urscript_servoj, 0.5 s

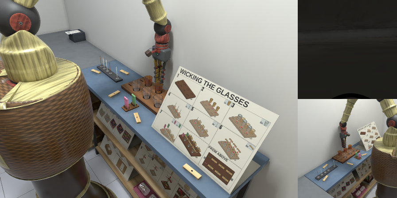R joints 18 32 38 82 0 28 -3, 581 -176 99, 0 0 -100, -27 -96 0, 14. Torso joints 363. Camera -273 -730 666, 66 49 -57, 60 -80 1
servoj([0.3129, 0.5510, 0.6611, 1.4342, 0.0083, 0.4947, -0.0457])
rq_move(228)
set_torso([0.363])

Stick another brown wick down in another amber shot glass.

servoj([0.2329, 0.4313, 0.6372, 1.5069, 0.0068, 0.5648, 0.0358])
